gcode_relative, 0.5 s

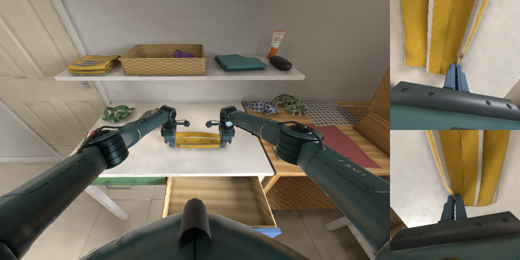R 604 -149 836, 0 -1 -100, 100 0 0, 5. L 607 121 836, 1 0 -100, -100 -2 -1, 3. Base. Head 0 43. Camera 111 0 1405, 73 0 -68, 0 -100 0

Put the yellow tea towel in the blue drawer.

T1 G91 G1 X6.4 Y0.4 Z21.7 A0.0 B0.0 C0.0 S6.3
T2 G91 G1 X5.0 Y0.0 Z22.1 A0.0 B0.0 C0.0 S5.3
